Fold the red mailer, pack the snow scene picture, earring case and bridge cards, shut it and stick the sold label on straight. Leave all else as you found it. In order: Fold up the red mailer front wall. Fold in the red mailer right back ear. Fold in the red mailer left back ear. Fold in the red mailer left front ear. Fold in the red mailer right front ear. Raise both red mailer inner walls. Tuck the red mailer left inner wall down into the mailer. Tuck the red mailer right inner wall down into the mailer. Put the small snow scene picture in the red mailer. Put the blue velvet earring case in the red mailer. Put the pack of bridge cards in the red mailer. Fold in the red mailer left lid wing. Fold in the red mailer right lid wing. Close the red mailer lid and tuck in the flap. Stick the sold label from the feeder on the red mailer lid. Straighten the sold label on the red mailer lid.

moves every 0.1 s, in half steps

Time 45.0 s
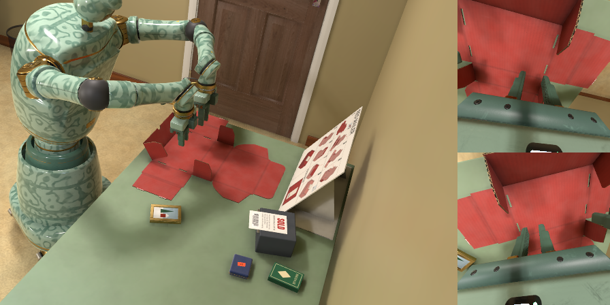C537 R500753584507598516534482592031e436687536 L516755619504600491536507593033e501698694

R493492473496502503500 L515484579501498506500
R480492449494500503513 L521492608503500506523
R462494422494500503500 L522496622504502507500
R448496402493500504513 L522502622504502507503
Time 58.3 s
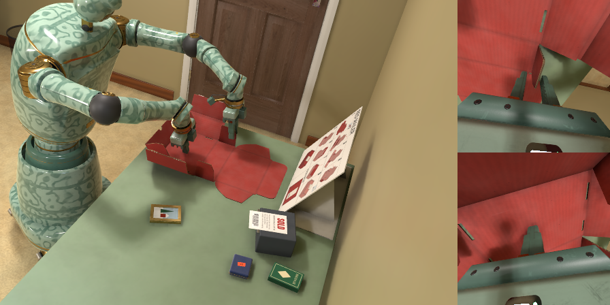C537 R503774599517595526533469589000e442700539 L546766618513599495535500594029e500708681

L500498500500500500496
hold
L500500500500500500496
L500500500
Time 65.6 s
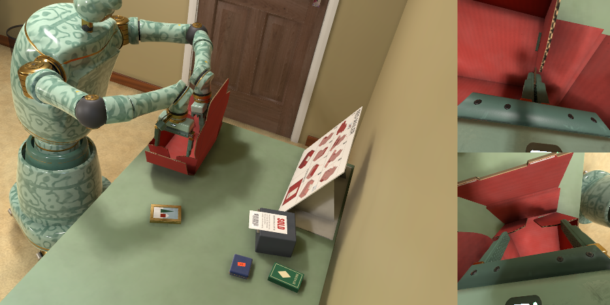C537 R492756574498600500405498532091e435699530 L517770627514599495535500594003e502706702

R509516496
R506516499500500498486
R502520500
R500518498500500498496
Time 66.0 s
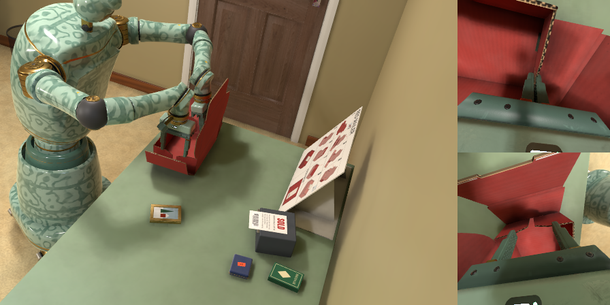C537 R493758574500600500405500532068e435700531 L517771627513599495535500594003e502706701

R500520498
hold
hold
L502500500500500500500
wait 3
L502500498500500500513
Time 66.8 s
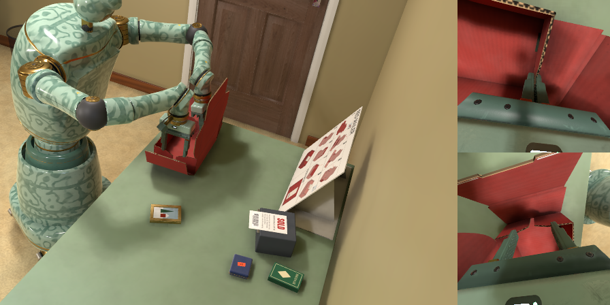C537 R493758574500600500405500532068e435700530 L517771628513599495535500594003e502706702

hold
R500520500
L500502500
L500484500
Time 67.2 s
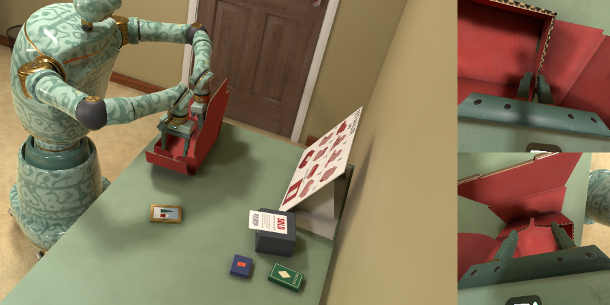C537 R493758574500600500405500532067e435701531 L517771627513599495535500594016e502706701

L502438500500498502500
L503404504499498504500
L502404512495500507497
L506418529491500514491
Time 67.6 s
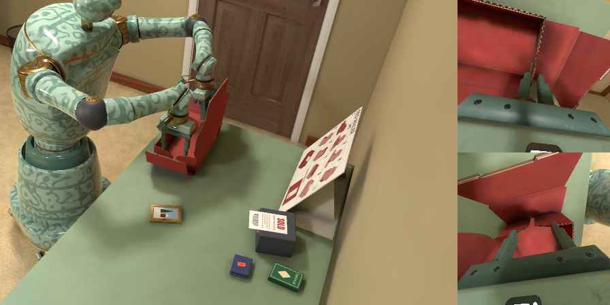C537 R493758574501600500405501532067e435701531 L517755629511599493535503594013e500697704

L509424557480498524500
L513434575473498530495
L517458578474500525500
L521486575479500518500
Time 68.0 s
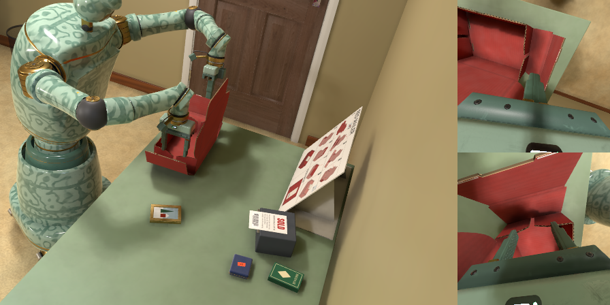C537 R493758574501600499405501532067e435701531 L519742640496598479532521592000e497697722

L526508582480500512500
L528522578482500510500
R498520498 L519526553487500507500
L509536523491500504500
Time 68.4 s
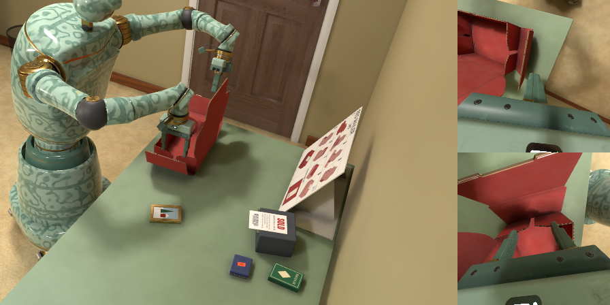C537 R493758574501600499405501532067e435701530 L524744657488593464529538588000e492704736

L502566500487500505500
L498578492485500505500
L499550496
hold
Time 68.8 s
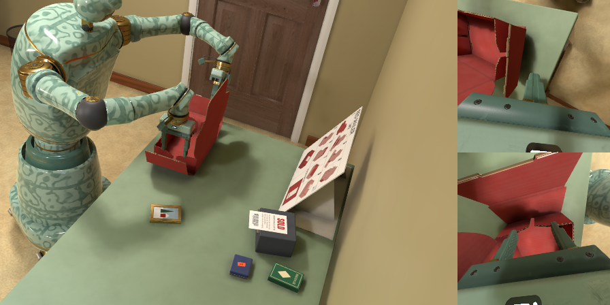C537 R493758574501600500405501532067e435701530 L524757657485589457529546584000e490711739

L502500498
hold
hold
hold
L504502497
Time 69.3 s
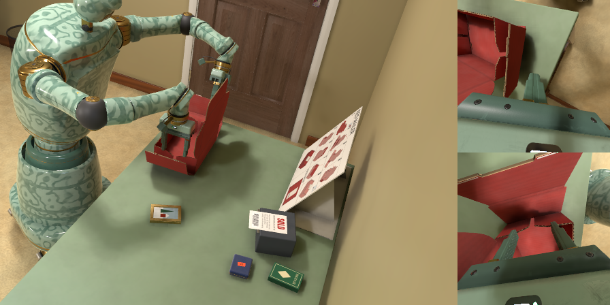C537 R493758574501600500405501532067e435701530 L524756657485589457528546584000e490711739

L503504495
hold
hold
L501504494
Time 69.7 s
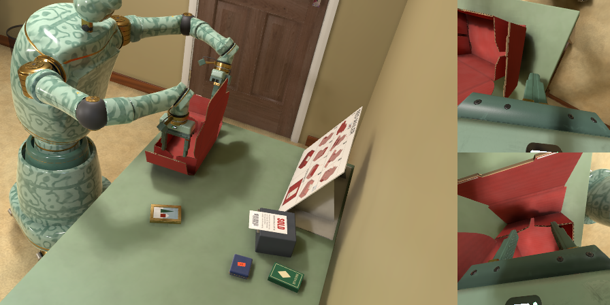C537 R493758574501600500405501532067e435701530 L525757657485589457528546584000e490712739

L493528463498500500500
L485546432
L481522422498500500500
L479484427
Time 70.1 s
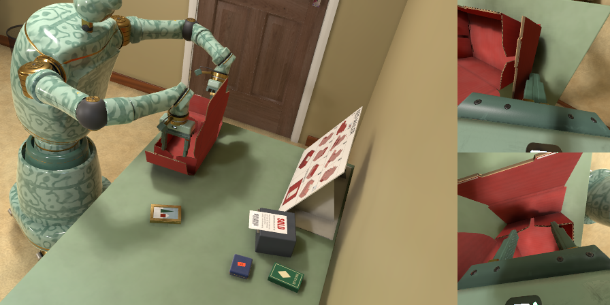C537 R493758574501600500405501532067e435701530 L521762644485588456528547584000e494714732

L478468431
L479472435500500500520
L484480448
L489486463500500502540
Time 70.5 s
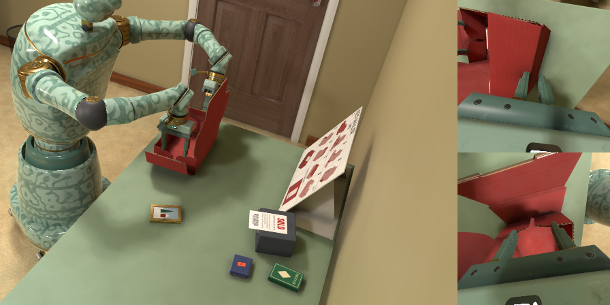C537 R493758574501600500405501532067e435701531 L518756633485589456528547584020e498711724

L495496485500500500534
L499506496500500500507
L497508486
L492508471504500499496
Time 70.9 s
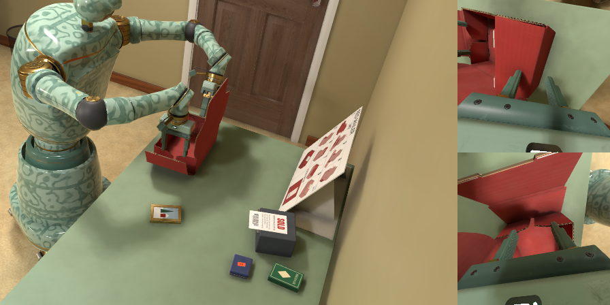C537 R493758574501600500405501532067e435701530 L516756629485589456528546584045e498711721

L491514465509500496500e511486461
L492520471515500495500
L495516483
L498508492
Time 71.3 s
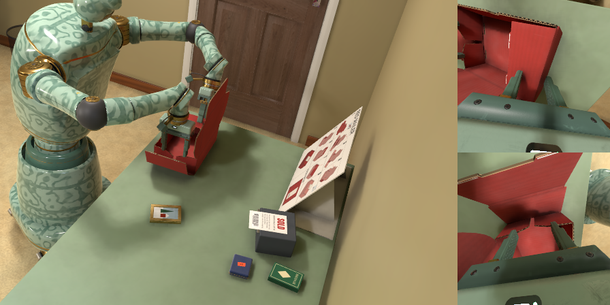C537 R493758574501600500405501532067e435701531 L515759625487592463529539587046e500709714

hold
hold
R498518500 L500514498508498488500
R498516500 L499526496516494477500
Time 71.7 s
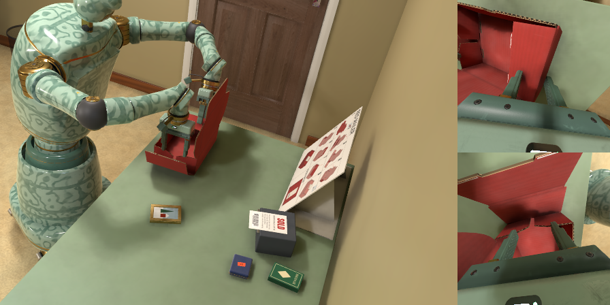C537 R493758574500600500405501532068e435701531 L515761624493594466530535589046e500708714

L499532496519494470500
R498514500500500502509 L500530498519494470491
L502524502515494473500
L505522505510496478491
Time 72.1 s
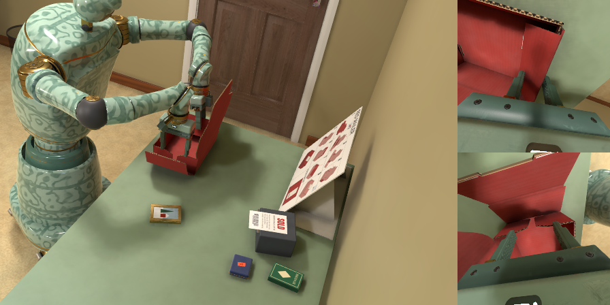C537 R493757574501600500405501532076e435700531 L515766625514596477531518593029e501705709

R500516498 L507520507508498480500
L505520507508498480494
R500516498 L508518509511498482500
L508520509511498484492
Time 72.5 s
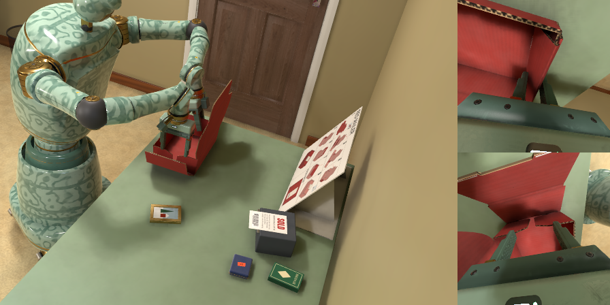C537 R493757574500600500405500532076e435700531 L516768626528595483532508594020e501704707

L508518509511500482500
L510518508509500482500
L511520512510500480500
L511518516511500475503
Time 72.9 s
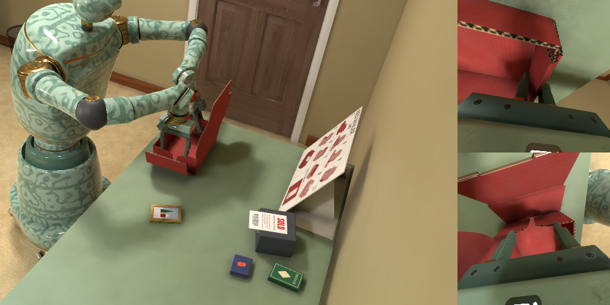C537 R493757574500600500405500532076e435700531 L516770627540591487533499594017e501704704

L509520517511500475500
L509522515509500482500
L506526511506500489500
L505528507503500493500
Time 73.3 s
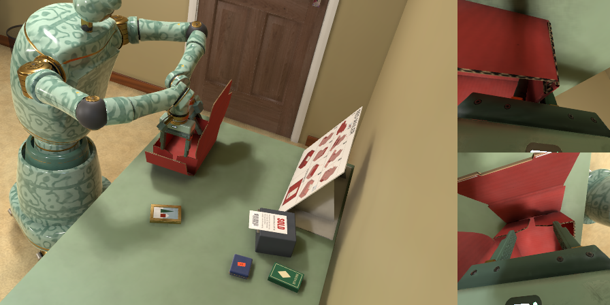C537 R493757574500600500405500532076e435700531 L517773628552585490533491594021e501704701

L504534507
L504538509
hold
hold
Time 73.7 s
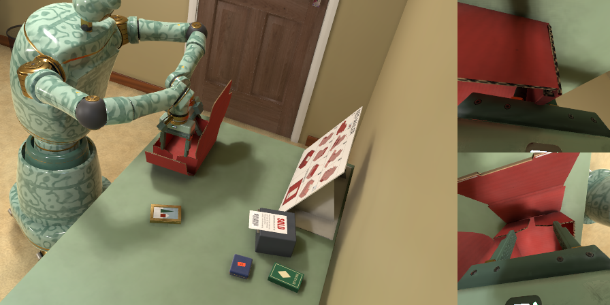C537 R493757574500600500405500532076e435700531 L517774628551586490533491594021e502705701

R500516500 L506532509
hold
L505524507501498496509
L497490505499498515500
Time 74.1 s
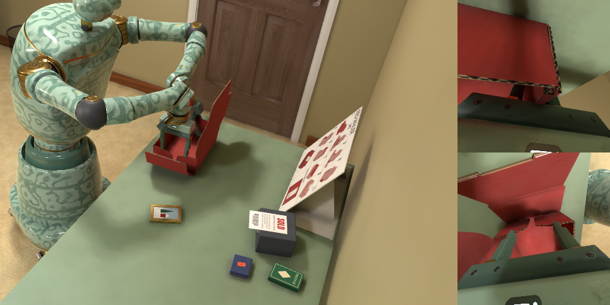C537 R493757574500600500405500532075e435700531 L516774628548587491533491594030e502705701

L486444501496496533500
L477400498496498542500
R498508498 L469390500501500545500
R496470499502506502500 L477422496501502535500
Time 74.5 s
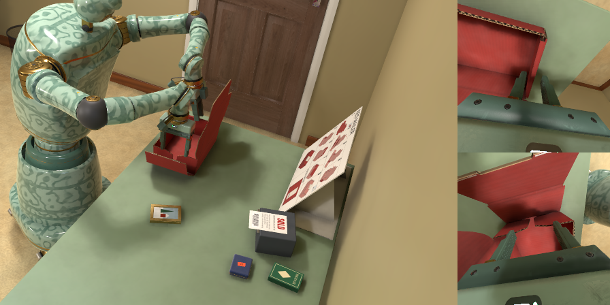C537 R493757574500600500405500532077e435700531 L512756629520598491532502595030e500695706

R493430497502514502489 L488458490498502521491
R495426493504530501500 L490482480494500513500
R494454489507544503489 L491494465489500514481
R497478482509554504500 L490508439481502518500
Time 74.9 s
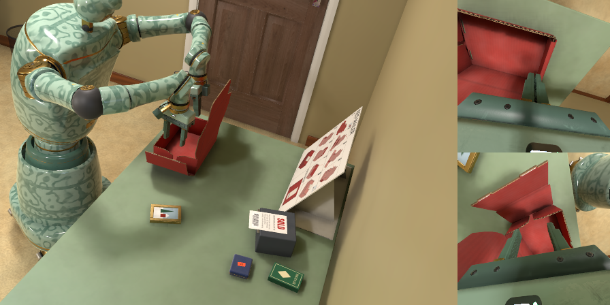C537 R492745572499600504416497555054e432692530 L510753623509599485532511594002e500694704

R498486480509558506489 L489520425473502520495
R498488480509560506500 L488530439476502515500
R499488482509560504489 L493544465485500509500
R499488482509560504500 L494574481489500506500
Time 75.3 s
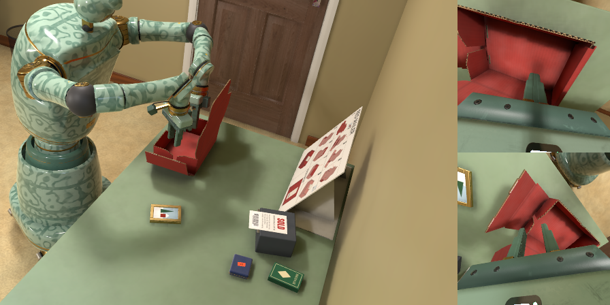C537 R492742569498599511443490582032e429689528 L508759612499596473531526592000e501703699

R500490482509560504489 L495596485491500506500
R500492480509560504500 L496582493
R500490480509560504490 L497550496
R498490478509560504500 L498530500
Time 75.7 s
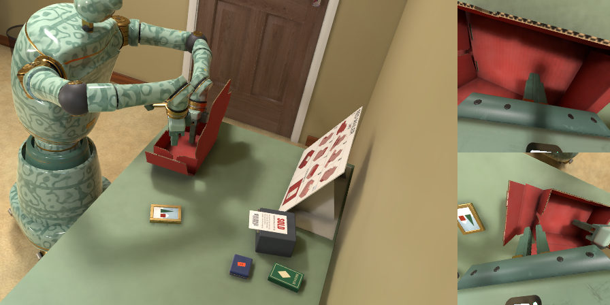C537 R492740564501598519490482598011e425687526 L508774610497595470530530590000e502713699

R497490474509560502489e473486485 L498526502
R495496462513558504500e465494476 L498526500498500500500
R492500449517552503500e455506468
R482512428518534500500e445524460
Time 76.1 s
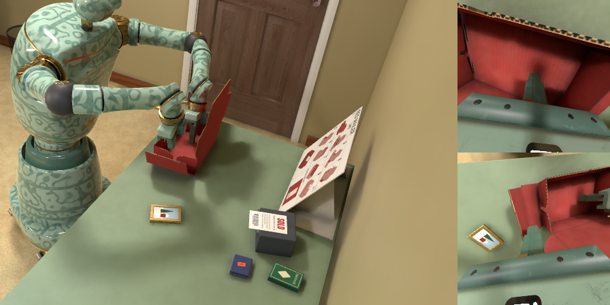C537 R491739557507596525526473593000e418686522 L507775610497596472531527591000e502713697

R473522416520514496500e441536457
R477526437515502495500
R490528467511498496500
R499556494511498496500
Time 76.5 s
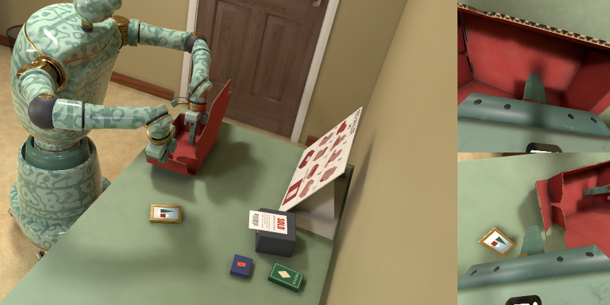C537 R487745544512592537530461587000e408692515 L508775611497596473531527591000e502713697

R501580504515500495500
R501562506511500496500
hold
hold
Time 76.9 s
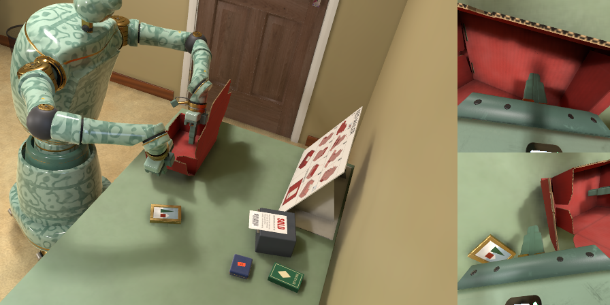C537 R487755545515589543529455584000e407700513 L508776610497596473531527591000e502713697

R500500500
hold
hold
R515528534502498500500
R527548564
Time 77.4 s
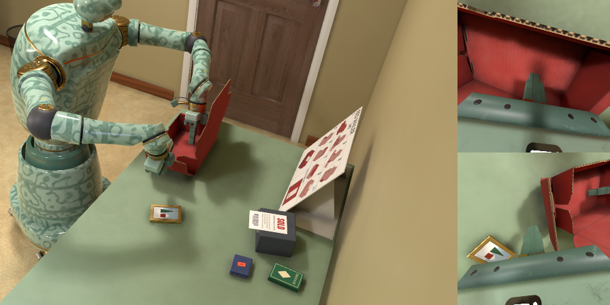C537 R488757547515589543528454584000e409701513 L507776610497596473531527591000e502713697

R531526575502498500500
R528486572
R526466568e533472522
R523468567500500500520
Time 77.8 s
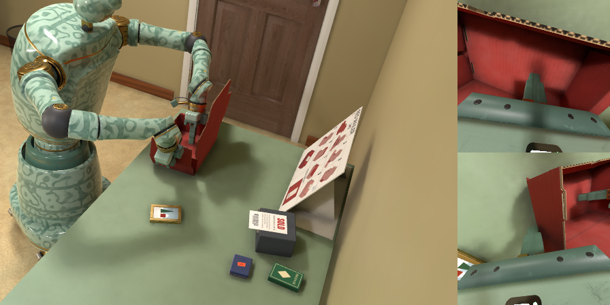C537 R493758560514589544528453584000e417699517 L507776610497596473531527591000e502713697

R519478553
R513486534502500500540
R507496513502500500534
R503504506
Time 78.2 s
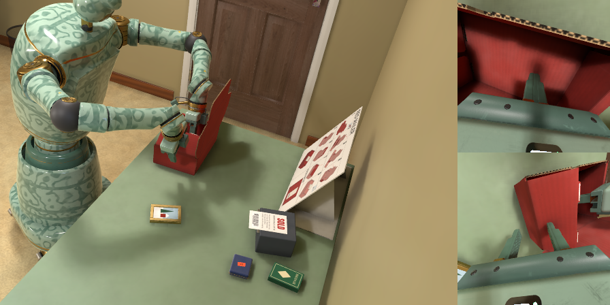C537 R496754569514588545528453584054e421697520 L507776610497596473531527591000e502713697

R505506513498500500496
R510508529496500501492
R513514534490500502500
R512520530487500505500
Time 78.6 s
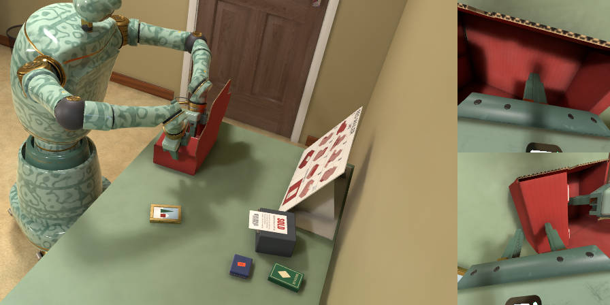C537 R497756574514590541528456585046e424696522 L507776610497596473531527591000e502713697

R508518519489500504500
hold
hold
hold
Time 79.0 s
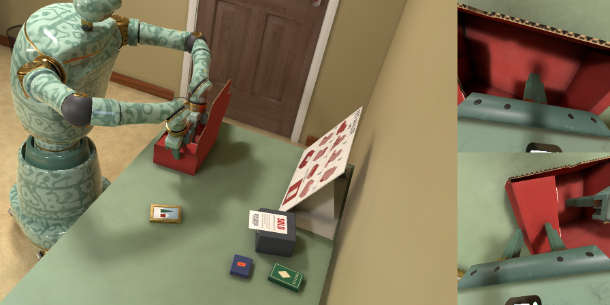C537 R498757576512592537529461587046e427695525 L507776610497596473531527591000e502713697

R500514500487502494500
R500524502473506489500
R500528502467506488500
R500526502469506488491e515464526
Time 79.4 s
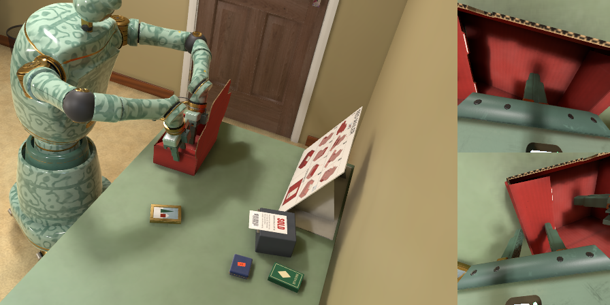C537 R498761577519596523530472591046e428692527 L507776610497596473531527591000e502713697

R502522498473504487500
R501520496479502488490
R500522492482502489500
R501522496482502491493
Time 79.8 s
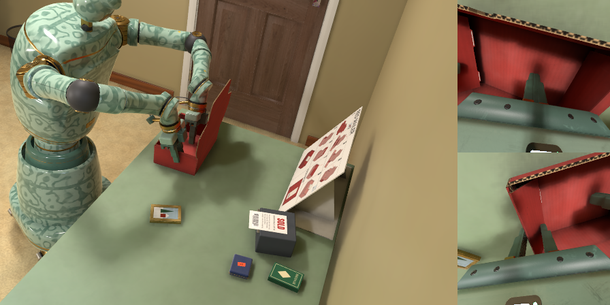C537 R498764575527596507531485594029e430686530 L507775611497596473531527591000e502713697

R500516492482502491500
R503518493484502491493
R502520491484502491500
R502520491482500491500e511510506
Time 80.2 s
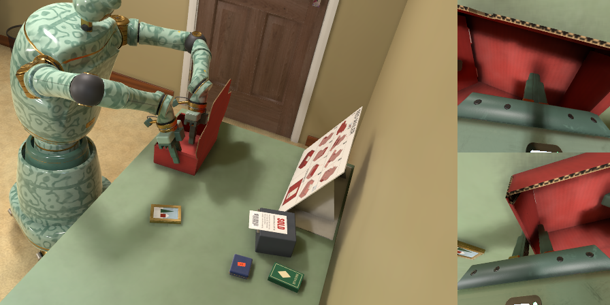C537 R497766574535593492531496595018e432683534 L507775611497596473531527591000e502714697

R502522487480500490500e513516506
R501522484477500488500e514512508
R499522482479500488500e511514504
R497524484484500489503e510522500
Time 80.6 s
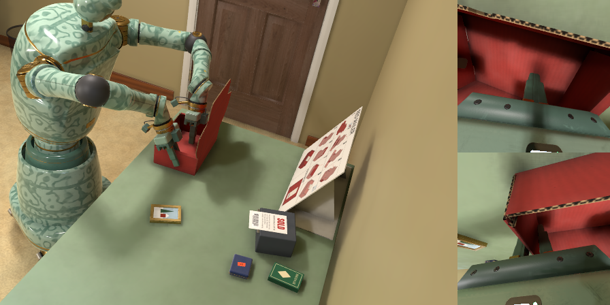C537 R498770572544588479531507595017e434686535 L508775611497596473531527591000e502713697

R497524486488500492500e507528495
R498528490e507534493
R498530492e505528493
R498534492e505524495
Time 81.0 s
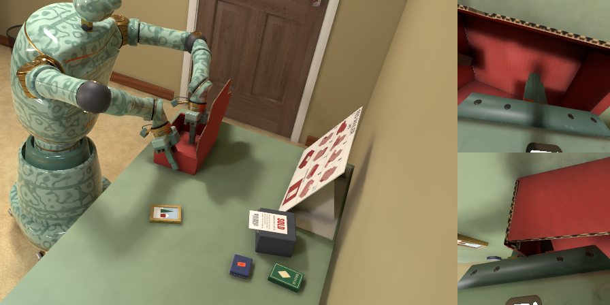C537 R497772572547585475531510594021e435690534 L508775611497596473531527591000e502713697

R499530494e506518499
R501528494497500496500e503516495
Re503518495
R500524492
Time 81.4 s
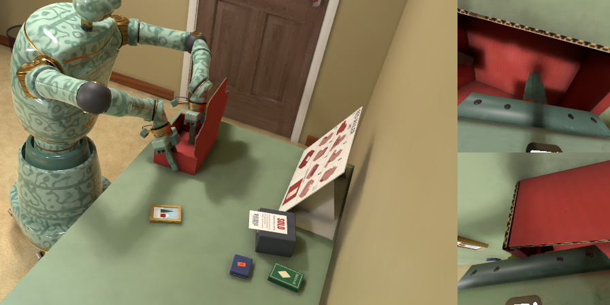C537 R497773572545586476531510594020e436690534 L507775611497596473531527591000e502714697

hold
R501518494499500496510 L500510498492498500510
R496484501512502508500 L500470502496498501500
R489440508524502520500 L501422506502498500515
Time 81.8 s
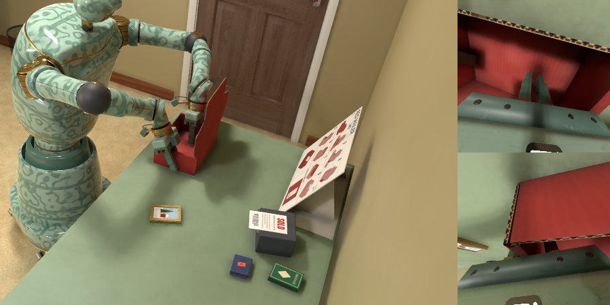C537 R496773572540589479531508595030e434690533 L507774611496596474531526591010e502712697

R484396511528502529500 L502390510506498497500
R476388513525500536500 L497394517507500496500
R483422505518498529500 L499426527506500499500
R493464493511498516510 L501456538504500499500
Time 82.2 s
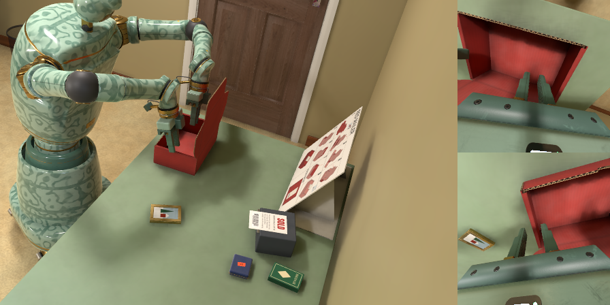C537 R492753574520598495531499595030e428680532 L508754614498598478531521593018e501699699

R496486470506494511500 L501472569
R496492446502490510516 L499476600502500500503
R496504415500484510500 L499482618
R499514392500480510517 L497484621
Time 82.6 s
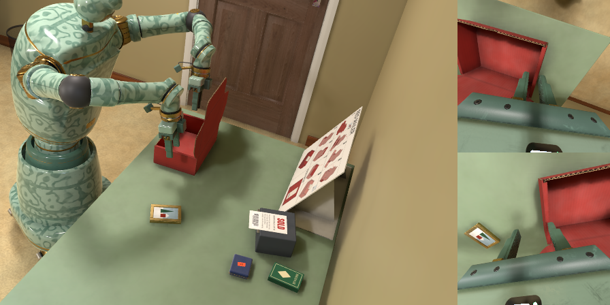C537 R492751563513599499524498597057e424683527 L508749633499598479531521593021e498696716

R499520378500478512500 L497486619
R499520378498476511516 L498486613
R498520378498476511500 L498490574
R498520378498478511513
